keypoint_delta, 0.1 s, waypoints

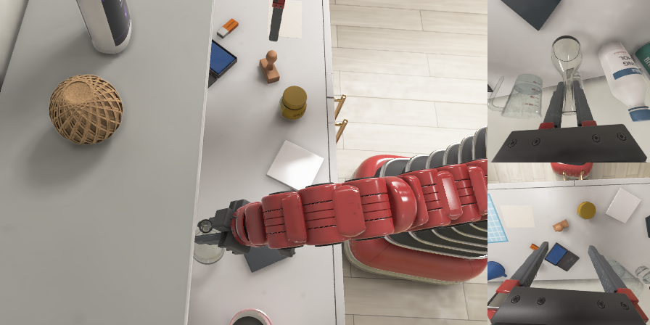R 104 726 659, 0 100 0, -16 0 -99, 80. L -36 827 235, -55 82 15, -25 0 -97, 18. Camera 962, 5 91 42, 100 -5 0

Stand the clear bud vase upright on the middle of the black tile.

R501500501499500500499499500 L579487516503499516494499483
